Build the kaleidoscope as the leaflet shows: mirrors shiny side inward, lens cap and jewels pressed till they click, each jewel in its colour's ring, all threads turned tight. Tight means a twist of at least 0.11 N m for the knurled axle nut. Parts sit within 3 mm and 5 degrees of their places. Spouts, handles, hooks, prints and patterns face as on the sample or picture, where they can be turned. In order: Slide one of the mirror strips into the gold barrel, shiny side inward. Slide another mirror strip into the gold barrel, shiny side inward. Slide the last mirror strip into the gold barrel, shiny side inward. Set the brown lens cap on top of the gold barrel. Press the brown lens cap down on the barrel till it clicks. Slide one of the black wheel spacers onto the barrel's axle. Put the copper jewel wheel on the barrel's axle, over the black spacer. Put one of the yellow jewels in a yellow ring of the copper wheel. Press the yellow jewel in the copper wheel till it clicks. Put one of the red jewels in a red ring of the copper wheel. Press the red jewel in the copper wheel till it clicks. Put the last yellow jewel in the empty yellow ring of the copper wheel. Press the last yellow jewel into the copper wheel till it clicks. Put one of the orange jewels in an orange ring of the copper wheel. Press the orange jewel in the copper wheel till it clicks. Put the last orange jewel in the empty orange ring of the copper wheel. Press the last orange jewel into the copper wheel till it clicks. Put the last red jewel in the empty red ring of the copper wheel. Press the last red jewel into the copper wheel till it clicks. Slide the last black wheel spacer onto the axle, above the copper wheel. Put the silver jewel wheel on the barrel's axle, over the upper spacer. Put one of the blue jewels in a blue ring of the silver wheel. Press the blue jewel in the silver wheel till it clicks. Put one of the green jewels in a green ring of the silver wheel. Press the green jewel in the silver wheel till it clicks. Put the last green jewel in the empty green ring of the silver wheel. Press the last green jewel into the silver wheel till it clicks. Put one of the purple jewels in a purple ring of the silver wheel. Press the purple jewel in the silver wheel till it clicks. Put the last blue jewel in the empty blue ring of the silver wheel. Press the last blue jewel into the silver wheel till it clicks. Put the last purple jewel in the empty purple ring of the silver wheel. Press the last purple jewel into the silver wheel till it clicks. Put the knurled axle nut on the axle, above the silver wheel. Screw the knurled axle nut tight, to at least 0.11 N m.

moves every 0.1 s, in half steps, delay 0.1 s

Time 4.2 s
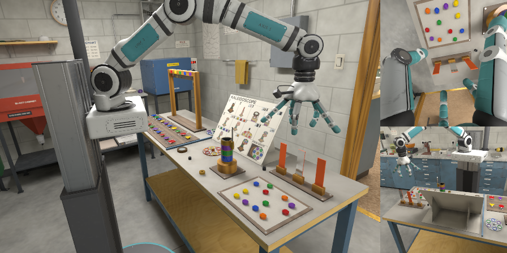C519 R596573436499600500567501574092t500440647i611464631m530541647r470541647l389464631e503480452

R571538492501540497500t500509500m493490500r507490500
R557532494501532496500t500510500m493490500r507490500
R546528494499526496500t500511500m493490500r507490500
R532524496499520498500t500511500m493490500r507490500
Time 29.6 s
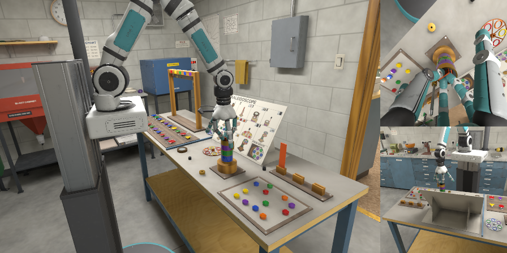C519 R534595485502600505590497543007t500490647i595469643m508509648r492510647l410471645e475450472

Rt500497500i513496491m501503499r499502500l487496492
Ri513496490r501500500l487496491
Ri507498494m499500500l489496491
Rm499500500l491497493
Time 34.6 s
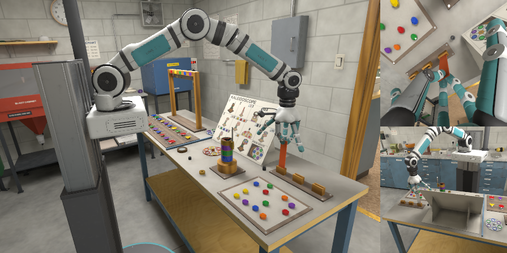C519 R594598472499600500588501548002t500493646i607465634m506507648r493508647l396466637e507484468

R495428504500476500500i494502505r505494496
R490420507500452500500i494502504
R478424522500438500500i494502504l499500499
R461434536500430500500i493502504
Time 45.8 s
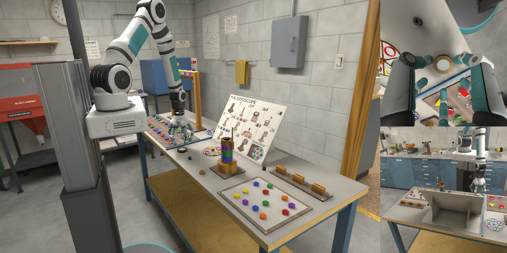C519 R483623547500600500451500587075t500454647i543486647m527537647r473537647l457486647e464464519

R499554498
R499534498t500502500i498500500m499499500r501499500l501501500
R499514498t500505500i495501500m497496500r503496500l504501500
R499504496500498500500t500505500l505501500
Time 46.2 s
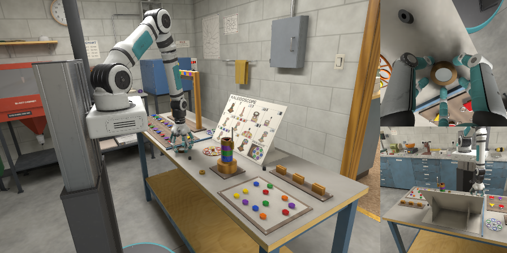C519 R483635547500600500451500587070t500457647i540487647m525535647r474535647l459487647e468474525

Rt500505500i495502500m497496500r503496500l505501500
R499500496500498500500t500505500i495502500m497496500r503496500l505501500
Rt500505500i495502500m497496500r503496500l505502500
Rt500505500i495502500m497496500r503496500
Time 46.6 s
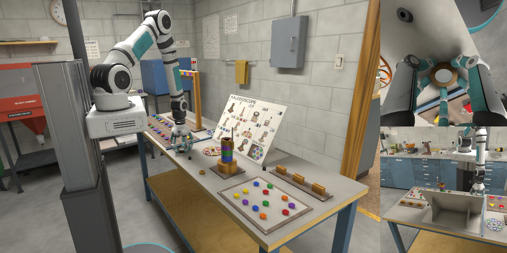C519 R483635547500600500450500587061t500463647i536488647m523531647r477532647l464488646e468474525

Rt500501500i498501500m497496500r503496500l505502500
R499500498t500502499i497501499m499498499r501499499l502501499
R499498498t500505498i493502498m496494498r504495498l506502498
R499486498t500509497i488504496m493490496r506491496l511504496
R501472496t500510497i487504495m492489495r507490496l512504495
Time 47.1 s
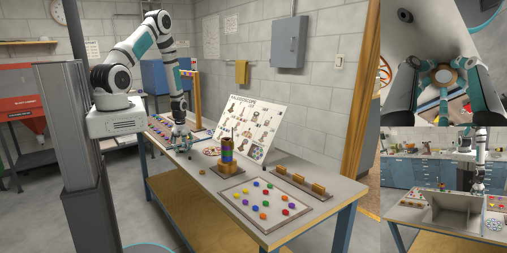C519 R483635547500600500450500587055t500465647i534489647m521529647r479529646l467489647e468474525

R508464487500504500500
R520460477500508500500
R538454461500512500500r507490496
R554450445500516500500
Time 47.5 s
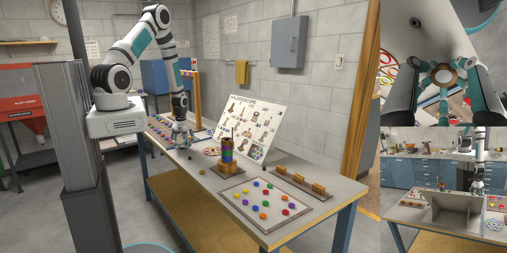C519 R485628545500600500453500588054t500466647i533489647m520529646r479528646l467490646e468468520

R562446438500520500500
R563446436500520500500
R563444436500520500500
R562442436499520498500
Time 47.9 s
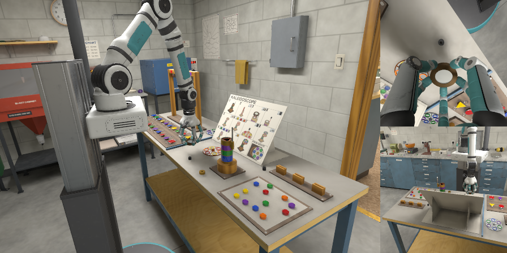C519 R498617533500600500465500594054t500466647i533489647m520529646r479528646l467490646e471460506

R562442436499522498500
R562442438500522500500
R562440438498520501500
R562440438497520499500
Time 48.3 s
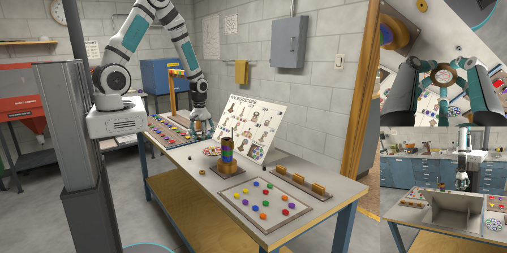C519 R513604518500600501482499598054t500466647i533489647m520529646r479528646l467490646e471451489

R560440439499520498500
R560438439500520500500
R560436439500520500500
R560438439498520501500
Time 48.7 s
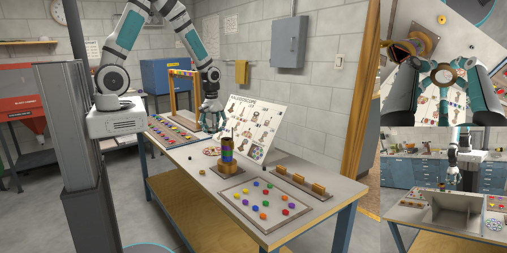C519 R525592506500600501495499600054t500466647i533489647m520529646r479528646l467490646e469448482

R557442442498520501500
R554446447499518498500
R540458460499514498500m494488495r508491496l511503496
R523474474500508500500
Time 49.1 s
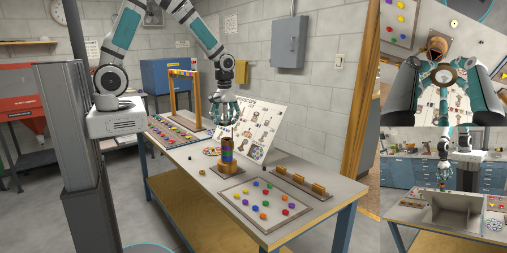C519 R538580494500600500510500600054t500466647i533489647m520529646r479528646l467490646e467446475

R508488487
R503496495
hold
R497498499
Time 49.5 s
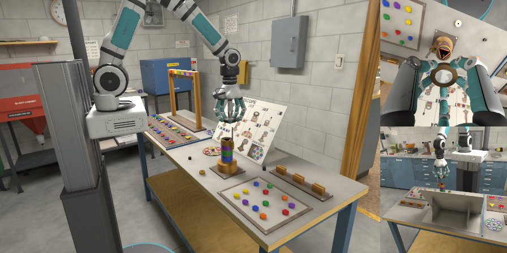C519 R541576491500600500513500599054t500466647i533489647m521529646r480528646l467490646e467446474

hold
hold
R488504487
R480512477
R478524476i488505495m493489495l511502496
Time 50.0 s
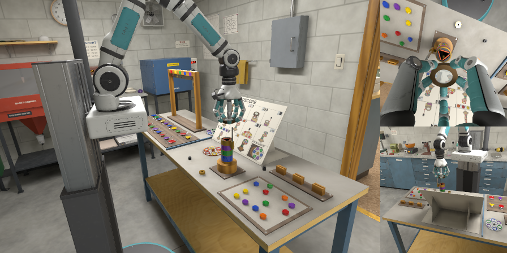C519 R540577489500600500513500599054t500466647i533489647m521529646r480528646l467490646e467446473

R483536480
R490558488
R494572495
R497562497
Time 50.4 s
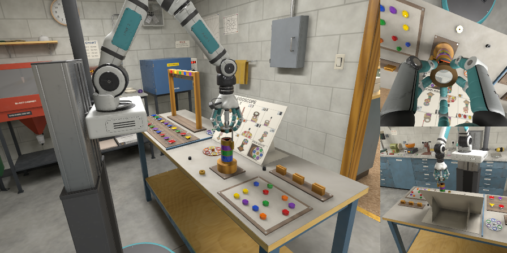C519 R537588486500600500513500599054t500466647i533489646m521529646r480528646l468489646e470447473

R499538498
R497522499499502498500
R497514499
hold
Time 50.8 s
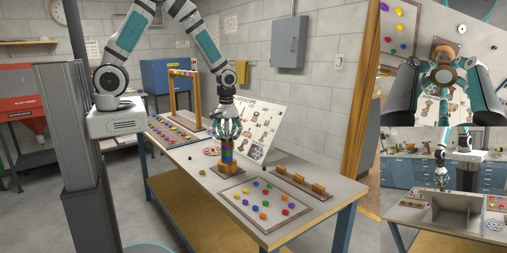C519 R537596486500600500514500599054t500466647i533489646m521529646r480528646l468489646e477452474

R499500498
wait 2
R497502497t500505498i494502498m496495498r504495498l506501498
Rt500501500i499500500m500499500r500499500l501500500
R499502498t500499500i501500500m501500500r500501500l499500500
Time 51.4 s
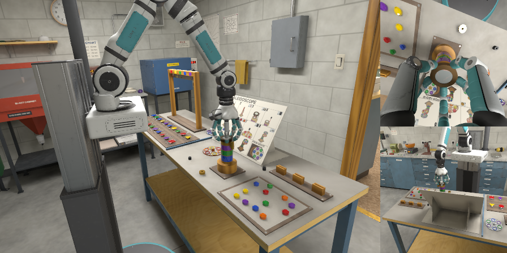C519 R537597486500600500514500599054t500466647i533489647m521529646r479528646l467489646e478452474

Rt500499500m501500500r500501500
R497496499t500499500i501500500m501500500r500501500l499500500
R497492499t500499500i501500500m500501500r499501500l499499500
R499490498t500495500i504498500m503504500r497504500l495498500
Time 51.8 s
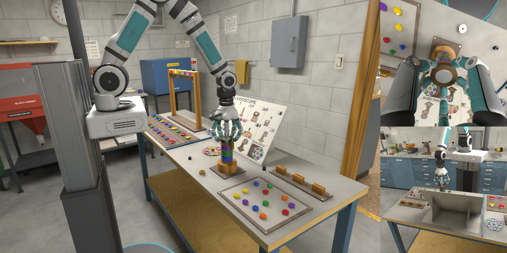C519 R537597486500600500514500599058t500464647i535489647m522530647r479530647l466489646e478452475

R500486500t500503500i498500500m499499500r501498500l501500500
R500486500t500507500i494502500m496495500r504495500l506502500
R497488499t500512500i489504500m493491500r506491500l510503500
R497492499t500506500i493502500m493490500r506491500l510503500
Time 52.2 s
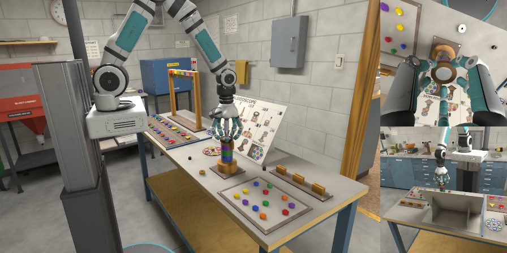C519 R537595487500600500514500599056t500466647i534489647m522530647r479530647l465489647e477451474

R499494498t500505500i494502500m497495500r503495500l505502500
Rt500502500i498500500
Rt500513494i483505492m491487492r509487492l515505492
R497500497t500501500i498501500m499498500r501498500l502501500
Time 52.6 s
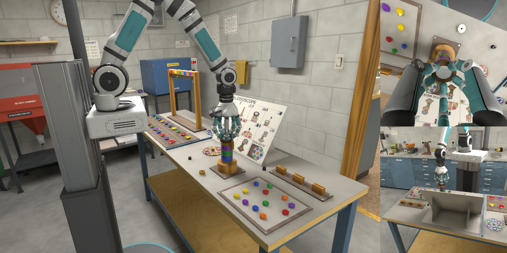C519 R537594487500600500514500599039t500473647i527491647m516522647r484522647l474491647e476451474

hold
R497502499m503505503
R499504498i503499501
R499508498t500499500r500501500
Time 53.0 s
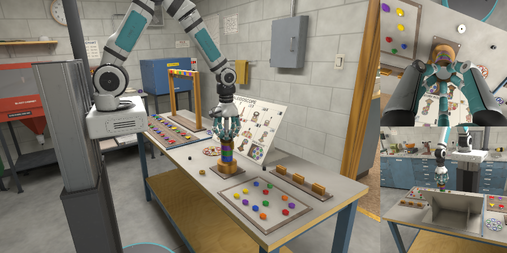C519 R537594487500600500514500599033t500475647i523493647m515520646r485519646l477493646e476451474

R499514498
R499520498
R499524498
R497532499r499501501
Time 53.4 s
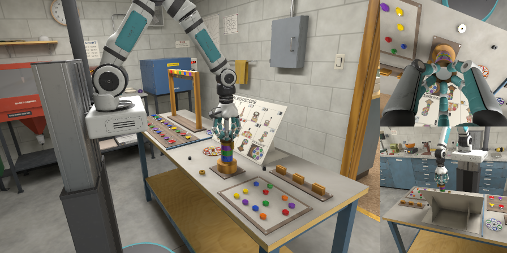C519 R537595487500600500514500599034t500475646i524493646m515520646r485520646l476493646e477451474

R497536499m500500501l499499501
R497538499
R499538498501498502500
Ri501499502m500501502
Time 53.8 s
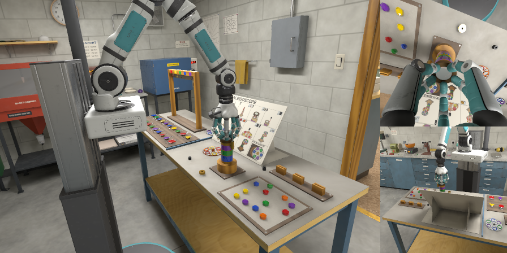C519 R537595487501600500514500599034t500475646i524492646m515520646r485520646l476492646e477452475

Rr499502502
R497536499
R497522499
R499504496t500499502
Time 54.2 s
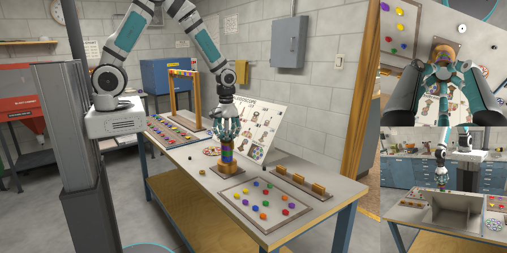C519 R537595487500600500514500599034t500475646i524492646m515520646r485520646l476492646e477452475

R499470496i501499502
R497434499
R496410499t500500499i500500499
R493414498t500501499i499501499m500499499r501499499l501500500
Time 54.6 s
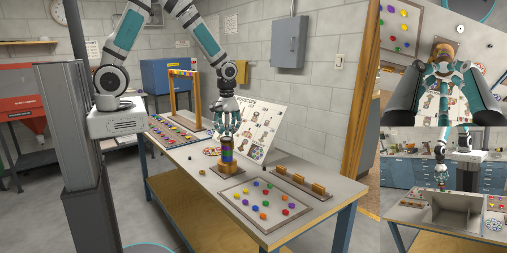C519 R537586487500600500514500599037t500474648i525491648m515521648r485522648l475492647e472449473

R490442503i499501499
R485476511
R467514523
R450544535
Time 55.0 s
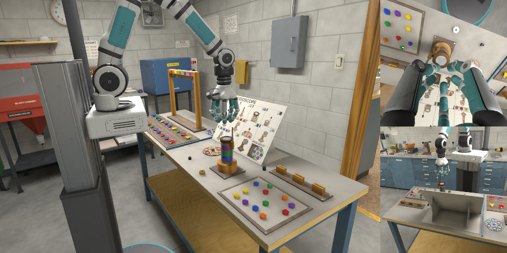C519 R535576489500600500514500599035t500475647i524492647m515520647r485521647l476492647e463444472

R438562543
R433568547
R429568548
R429568548
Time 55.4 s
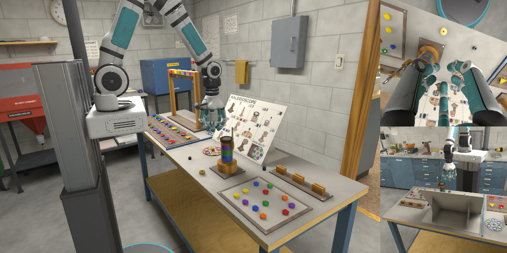C519 R521590498500600499514501599034t500475647i524492647m515520647r485521647l476492647e464445477

R430568550
R428566550
R428564550
R429562548
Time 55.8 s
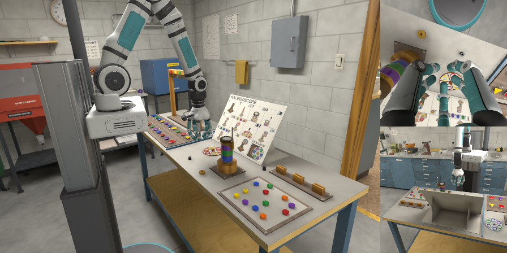C519 R506605510500600499514501599034t500475647i524492647m515520647r485521647l476492647e468449487

R436556542
R448546533
R470538518
R489530506
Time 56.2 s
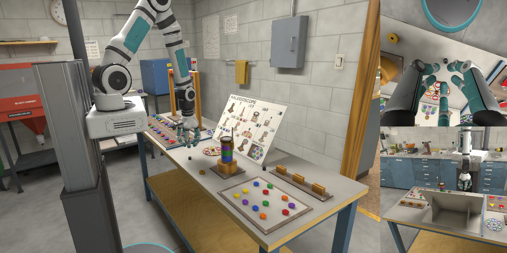C519 R494616519500600499513501599034t500475647i524492647m515520647r485521647l476492647e471455499

R497516499
R499504498
hold
hold
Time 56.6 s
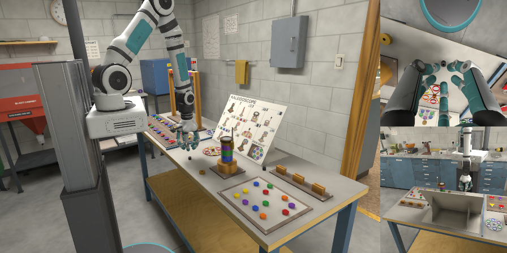C519 R494620519500600500514500599034t500475647i524492647m515520647r485521647l476492647e474459502

R499514498t500503500i497501500m498498500r502497500l503501500
R501532497500502500500t500504498i495502498m497496498r503496498l505502498
R501552497t500502500i498501500m499499500r501499500l502501500
R501564497500502500500t500501499i498501499m499499499r501499499l502501499
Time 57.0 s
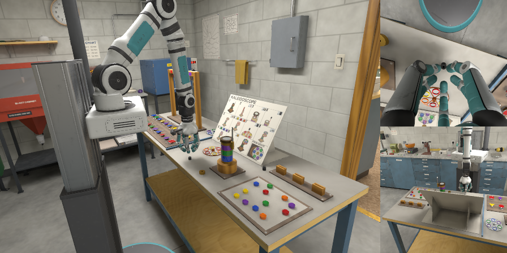C519 R494625519500600500514500599028t500478646i521493646m513518646r487518646l479493646e476461504

R499554498t500504499i495501498m497496498r503496498l505502498
R497534499t500502500i498500500m499499500r501498500l501501500
R497514499t500503501i497501501m499498501r501498501l503501501
R499504496502498499500t500503501i498501501r501499501l502501501
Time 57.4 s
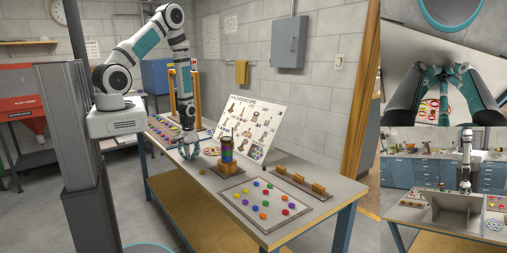C519 R494635519500600499515501599024t500480646i518494646m512516645r489516645l482494646e483471509

Rt500504501i497501501m498498501r502497501l503501501
R499500498t500505500i495501500m497497500r502496500l504501500
Rt500505500i495501500m497496500r502496500l505501500
Rt500505500i495502500m497496500r503496500l505501500
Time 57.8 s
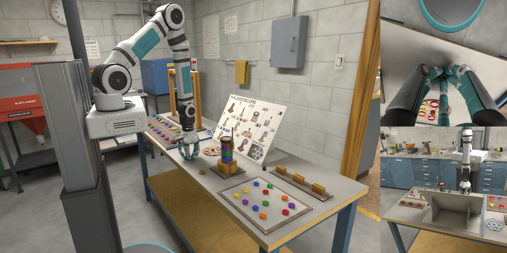C519 R494635519500600500514500599017t500485647i515495647m510514647r490513647l485495647e483471509

Rt500505500i495502500m497496500r503496500l505502500
Rt500502499i497501499m499498499r502498499l503501499
R499500498t500505496i493502495m496494495r504494495l507503495
R499490498t500508494i488504492m493490492r507490492l511504492
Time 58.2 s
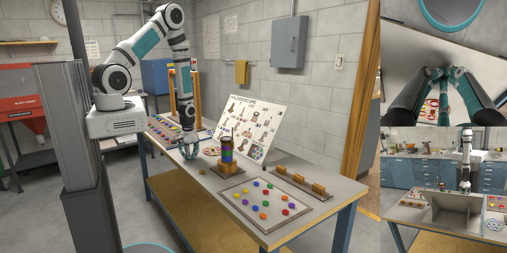C519 R494635519500600500514500599013t500487647i513496648m509513647r491512647l487496648e483471509

R499472498i488504492r507490492l512504492
R507454489
R519442481r507491494
R533428473
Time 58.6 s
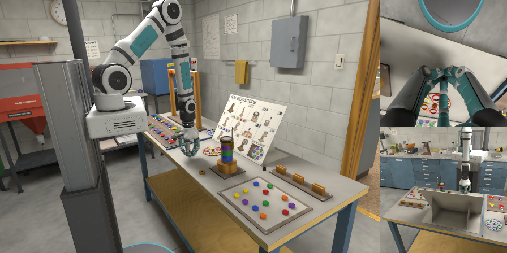C519 R495628518500600500514500599011t500488646i512496646m509511646r492511646l488496646e480467506

R543420465
R550416459
R552418458
R554420458
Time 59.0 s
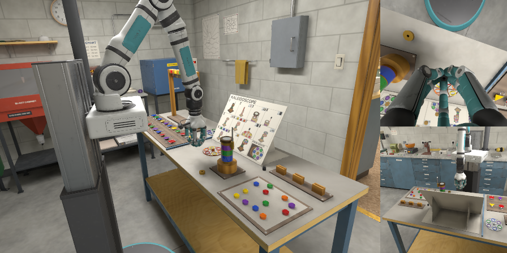C519 R505611511500600501514499599011t500488646i512496646m509511646r492511646l488496646e474455493

R555424455
R558426452
R560430451i488502493m492492494l510505493
R564432450
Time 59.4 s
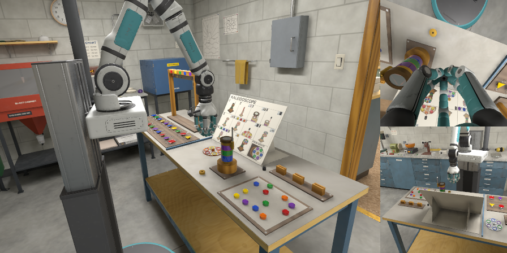C519 R518595501500600501514499599011t500488646i512496646m509511646r492511646l488496646e467447481

R565436448
R566440445
R566444445
R565446448
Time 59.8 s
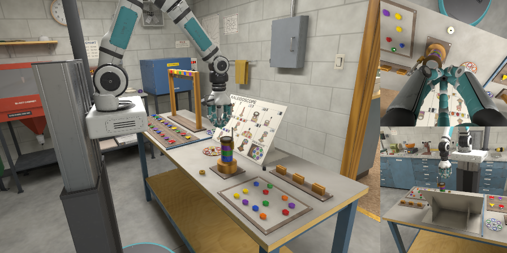C519 R532581490500600501514499599011t500488646i512496646m508512646r492511646l488496646e464445474

R560450451
R545464463
R526478477
R511490488
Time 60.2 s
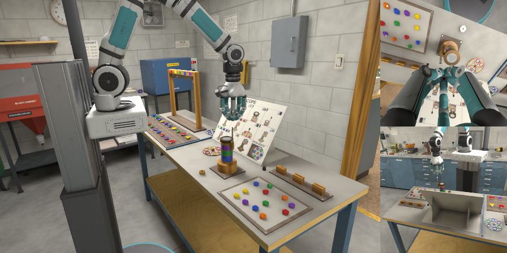C519 R544572481500600501514500599011t500488646i512496646m508512646r492511646l488496646e466445470

hold
R497498499
hold
hold
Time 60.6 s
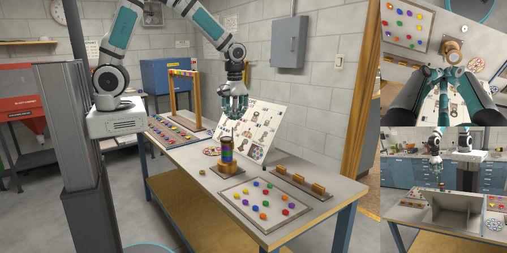C519 R545571481500600500514500599011t500488646i512496646m508512646r492511646l488496646e466445470

Rr507490493l510505494
R496504495
R490512488
R487522485
R484530484
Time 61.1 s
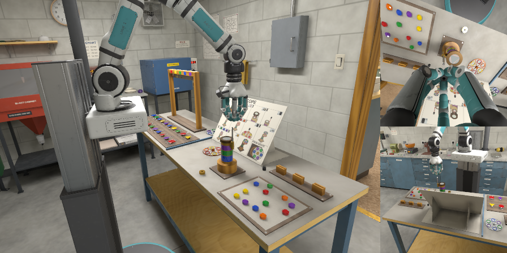C519 R543574479500600500514500599011t500488646i512496646m508512646r492511646l488496646e466445470

R488530487
R494522494
R499516498
R497514499
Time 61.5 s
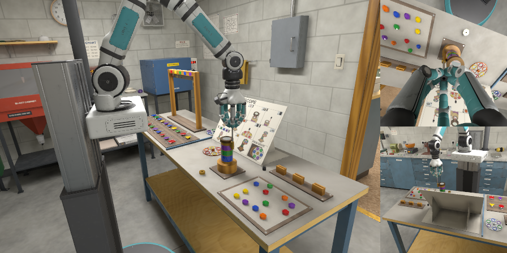C519 R542579478500600500514500599011t500488646i512496646m508512646r492511646l488496646e468446469

R497512499
R499510498
R499506498
hold
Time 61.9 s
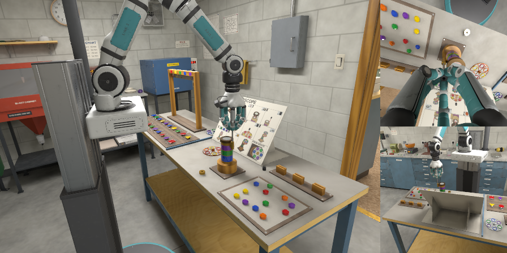C519 R542582478500600500514500599011t500488646i512496646m508512646r492511646l488496646e471447469

hold
R497512499
R497526499
R499542498
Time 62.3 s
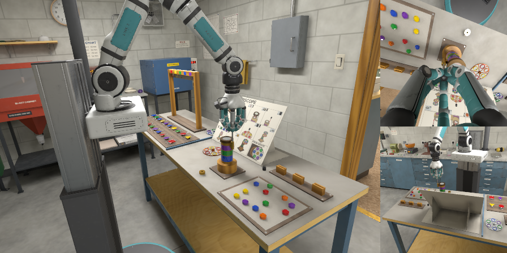C519 R542585478500600500514500599011t500488646i512496646m508512646r492511646l488496646e473448470

R499548498t500505497i491502495m494494496r505492495l508504496
R497542499t500502499i497501499m498498499r502497499l503501499
R497526499t500499500i501500500m500501500r500501500l499500500
R497512499r500501500
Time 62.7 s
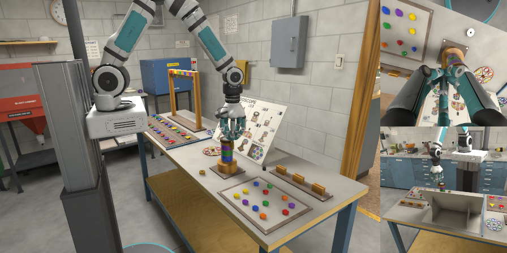C519 R542594478500600500514500599012t500487646i513496647m509512646r491512646l487496646e478452470

R497506499m500501499r500501499l499500499
Rt500499499i501500499m501501499r499501499
Rt500497500i503499500m502502500r498502500l497499500
Rt500496500i504498500m502503500r498503500l496499500
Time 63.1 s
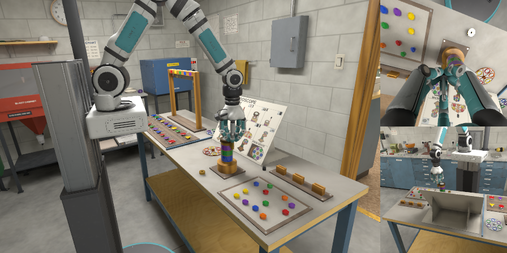C519 R542595478500600500514500599015t500486646i514496646m510514646r490513646l486495646e479452470

Rm501502500l497499500
R499496498t500497500i502499500m501501500r499501500
R499482498m500500501l499500501
R499466498
